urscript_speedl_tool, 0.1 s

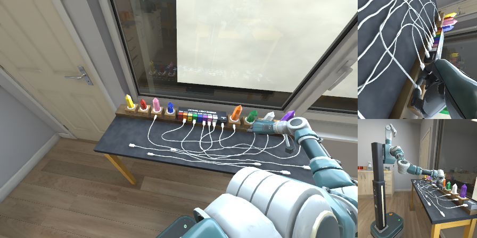R 439 619 456, 12 84 53, -98 2 19, 1, tips 17 36 107, 19 57 109, 6 45 63, -10 42 56, -22 42 51. Base. Head -35 48. Camera 695, 0 75 67, 100 0 0

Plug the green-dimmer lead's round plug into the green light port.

speedl(in_tool([0.008, 0.010, 0.046, -0.01, -0.13, -0.05]), a=5)
rq_move(254)
set_thumb([0.000, 0.000, 0.000])
set_index([0.000, 0.000, 0.000])
set_middle([0.000, 0.000, 0.000])
set_ring([0.000, 0.000, 0.000])
set_little([0.000, 0.000, 0.000])
set_base([0.000, 0.000, 0.00])
set_head([0.00, 0.00])
